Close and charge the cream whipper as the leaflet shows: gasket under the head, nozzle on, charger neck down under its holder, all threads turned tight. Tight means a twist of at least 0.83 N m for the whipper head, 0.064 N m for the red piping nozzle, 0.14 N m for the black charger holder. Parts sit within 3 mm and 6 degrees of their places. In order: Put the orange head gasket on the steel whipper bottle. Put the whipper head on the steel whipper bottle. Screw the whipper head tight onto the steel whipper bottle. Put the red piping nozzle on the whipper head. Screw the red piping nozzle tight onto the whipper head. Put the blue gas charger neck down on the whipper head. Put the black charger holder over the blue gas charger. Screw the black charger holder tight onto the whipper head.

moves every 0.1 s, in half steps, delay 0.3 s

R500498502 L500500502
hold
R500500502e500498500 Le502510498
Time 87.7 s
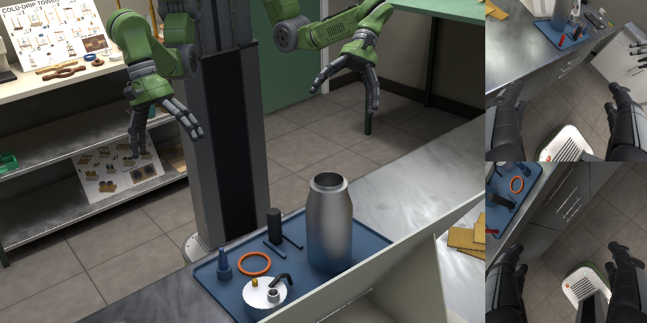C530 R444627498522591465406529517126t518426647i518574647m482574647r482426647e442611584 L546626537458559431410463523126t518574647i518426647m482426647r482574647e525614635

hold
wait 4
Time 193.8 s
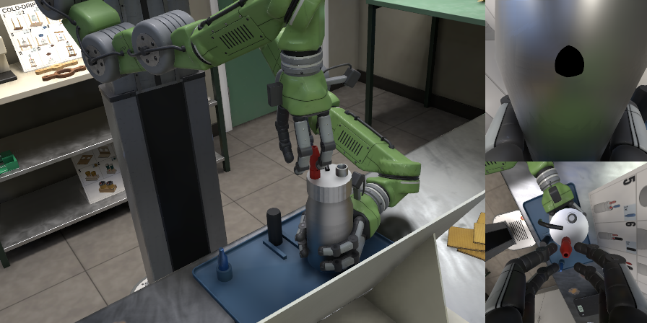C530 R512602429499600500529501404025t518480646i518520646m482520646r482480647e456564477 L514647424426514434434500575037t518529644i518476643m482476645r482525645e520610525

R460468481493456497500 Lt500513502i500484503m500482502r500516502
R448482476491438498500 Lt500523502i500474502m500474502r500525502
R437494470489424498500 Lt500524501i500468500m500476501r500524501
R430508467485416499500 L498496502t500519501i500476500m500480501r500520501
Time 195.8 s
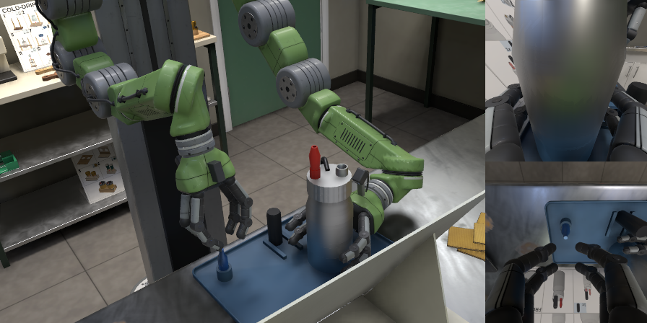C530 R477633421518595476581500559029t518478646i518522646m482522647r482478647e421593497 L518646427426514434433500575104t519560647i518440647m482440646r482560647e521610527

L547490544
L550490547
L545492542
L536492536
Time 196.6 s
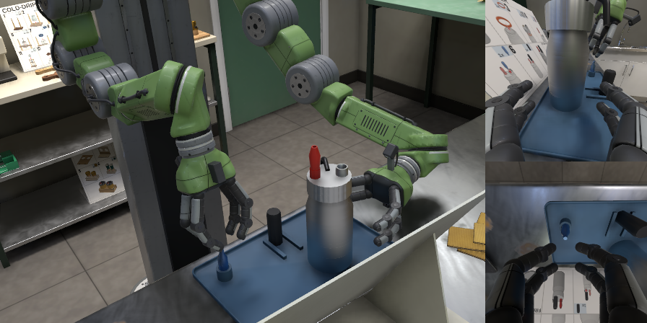C530 R477633421518595476581500559029t518478646i518522646m482522647r482478647e421593497 L534644442426514434433500575104t519560647i518440647m482440646r482560647e527611534

hold
R498504502 Lt500494500i500505500m500506500r500494500
R500512502 Lt500488500i500510500m500512500r500489500
R500522502 Lt500488500i500511500m500512500r500488500
R500530500 Li500511500m500512500r500488500
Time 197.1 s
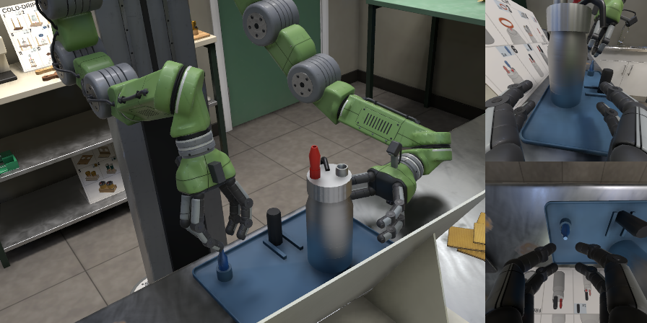C530 R477633421518595476581500559029t518478646i518522646m482522647r482478647e421593497 L535644442426514434434500575104t519560647i518440647m482440646r482560647e528611534

R498536500 Lt500496500i500511500m500512500r500488500
R498538500 Lt500497500i500511500m500512500r500488500
R498532502 Lt500495500i500511500m500512500r500488500
R498526502t500503500i500498500m500497500r500503500 L498498502t500493500i500512500m500512500r500488500
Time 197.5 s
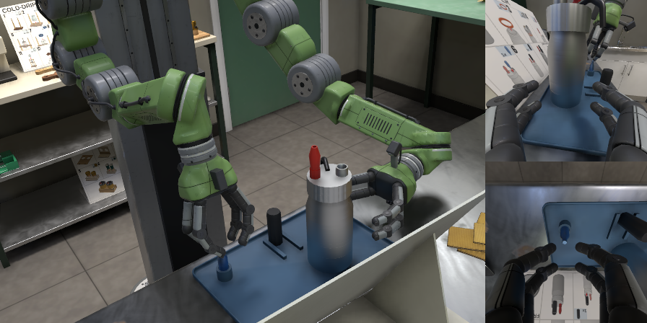C530 R477638421517595476581500559029t518478646i518522646m482522647r482478647e421596497 L535644442426514434434500575079t519547647i518452647m482454646r482546646e528611534

R498516502t500505500i500495500m500495500r500505500 Lt500491500i500512500m500512500r500488500
R498508500r500505500 Lt500488500i500512500m500510500r500489500
Rt500505500i500495500m500495500r500505500 Lt500488500i500506500m500505500r500495500
Rt500505500i500495500m500495500r500505500 Lt500488500i500506500m500504500r500496500
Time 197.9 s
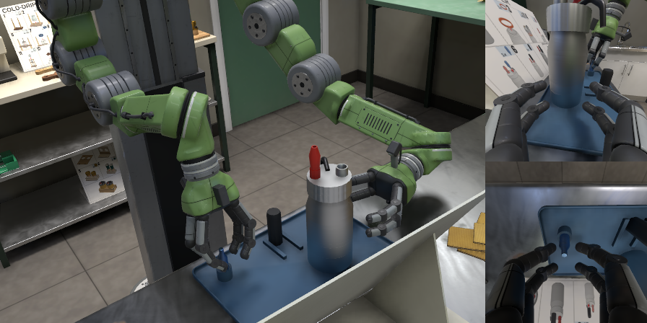C530 R477645421517595476581500559026t518479646i518522646m482521647r482479647e421598498 L535644442426514434434500575060t518541647i518466647m482468647r482532647e528611534

Rt500505500i500495500m500495500r500505500 Lt500498499i500505498m500505499r500495499
Rt500499500i500500501m500495500r500505500 Lt500495498i500513496m500511497r500489497
Rt500499500i500501500m500495500r500505500 Lt500497500i500501500m500500501r500499500
Rm500495500r500505500 Lt500495499i500504499m500503499r500497499
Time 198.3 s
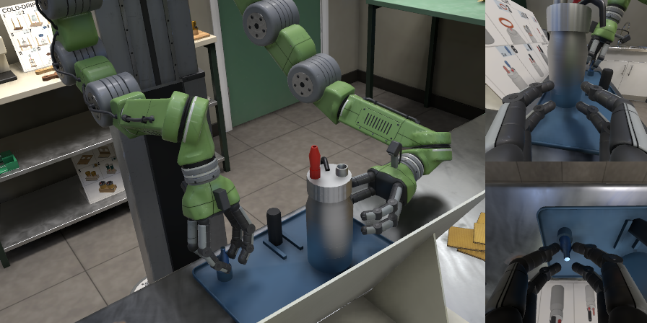C530 R477645421518595476581500559016t518485647i518516647m482515647r482485647e421599498 L535644442426514434434500575036t518526647i518475647m482476646r482524647e528611534

Ri500500499m500495500r500505500 Lt500501501i500495502m500495502r500505502
Rm500495500r500506500 Lt500500501
Rt500502499i500497499m500498499r500502499 Lt500500501m500496501
Rt500508497i500490497m500492496r500508496
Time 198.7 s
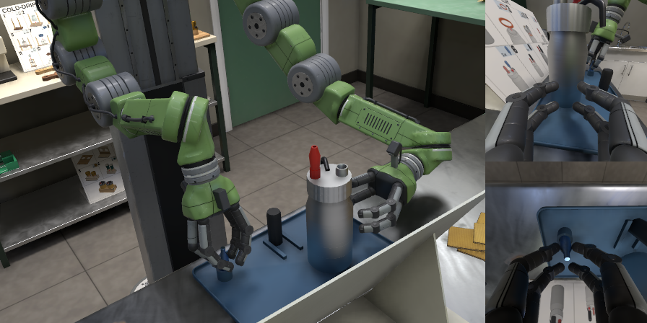C530 R477645421518595476581500559017t518484647i518517647m482509647r482491647e421599498 L535644442426514434434500575026t518523646i518481645m482481646r482519645e528611534

Rt500512495i500483494m500485492r500515492
Rt500514495i500481492m500483491r500517491
Rt500513495
hold
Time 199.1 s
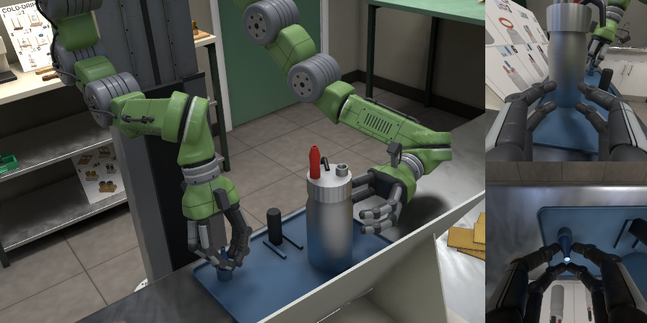C530 R477645421518595476581500559014t518485646i518515646m482506646r482494646e421599498 L535644442426514434434500575030t518523646i518477647m482477647r482522647e528611534

R498496502 L495488505498498498500
R498494502 L489476508493496495500
R498488502 L479456516488492492500
R496482503 L470436522484488489500
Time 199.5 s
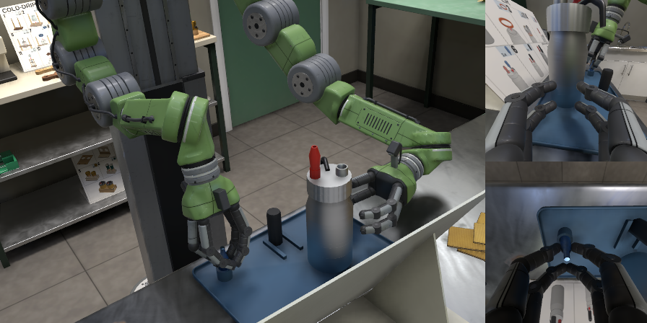C530 R477645421518595476581500559012t518486646i518515646m482506645r482495646e421599498 L535643442426514434433500575030t518523646i518477647m482477647r482522647e527611535

R496474503 L461414530476482484500
R498468502 L454396536472480481500
R498460502 L451390538469480480500
R498454502 L450390536467480480500
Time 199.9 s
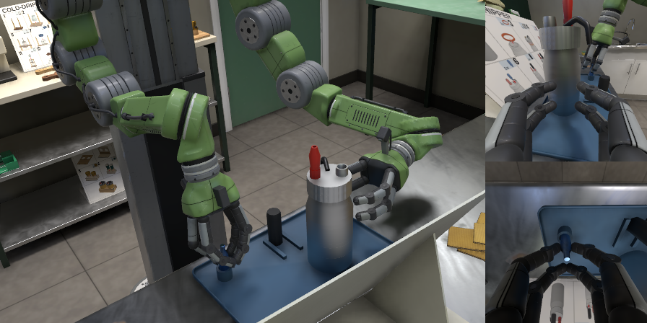C530 R477643421518595476581500559012t518486646i518515646m482506645r482495646e421598498 L531634445432513428429511569030t518523646i518477647m482477647r482522647e515620545

R503446504500498500500 L453404532464482472500
R510442508500496500500 L458420527460486463500
R515438515500494500500 L465446519457490449500
R520436518500494500500e515480493 L470468512455494438500e483502516
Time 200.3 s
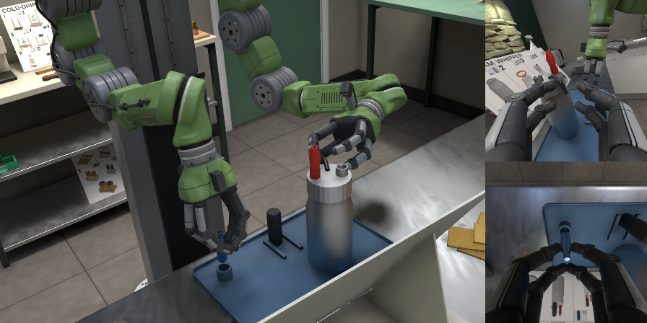C530 R477634422518595476581500559012t518486646i518515646m482506645r482495646e422594497 L522612452445506417423536553030t518523646i518477647m482477647r482522647e501625558

R525436524500492500500e520486490 L475490507452498424500e483504516
R530440529500490500500e523484491 L476502503451500416500e489502508
R535440532502490500500e523478493 L478510500452500414500e495500505
R538440535502488500500e527478493 L480510500452500412500e489504508
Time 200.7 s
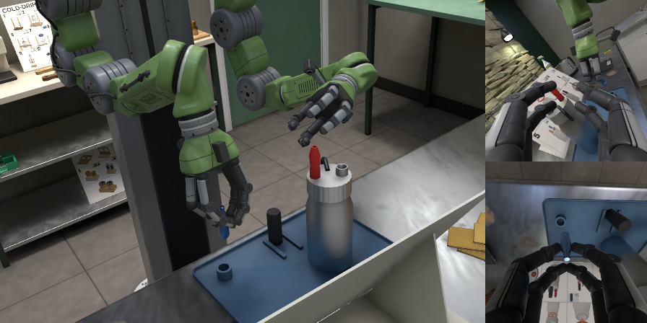C530 R481622424519595476578500562012t518486646i518515646m482506645r482495646e424590495 L516602456452501412443576532030t518523646i518477647m482477647r482522647e495627564

R540440537500488500500 L478510502450500412500e490504510
R538444537500488500500 L478510500450500412500e490506510
R535448534500488500500e526474495 L478508500452500412500e491504508
R531454531500490500500e526480495 L478510500452498410500e491504508
